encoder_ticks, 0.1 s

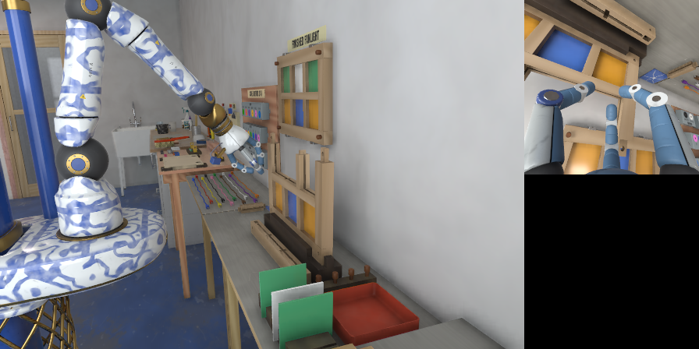R joints 0 4 14 133 -26 5 -50, 508 104 1048, 60 13 -79, -2 99 14, 36, tips 0 -36 147, 18 10 147, -18 11 147. Torso joints 566. Base. Camera 231 -914 1263, 27 94 -22, 96 -29 -4
2050,2094,2212,3567,1750,2106,1484,36,0,-36,147,18,10,147,-18,11,147,566,0,0,2048

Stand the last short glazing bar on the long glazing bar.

1949,2157,2209,3494,1718,2214,1591,36,0,-36,147,18,10,146,-19,11,146,566,0,0,2048
